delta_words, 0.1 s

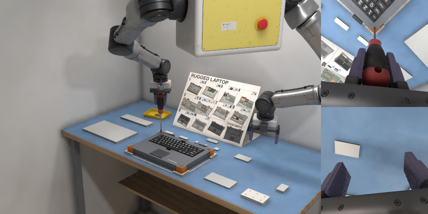R 430 710 1544, 6 98 17, 94 0 -34, 94. L -7 631 1799, 0 100 -1, -99 0 15, 31. Base. Camera 829, 0 34 94, 100 1 0

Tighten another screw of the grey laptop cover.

R right 0 tipaway 0 L down 1 tipaway 0 close 9 B500500500
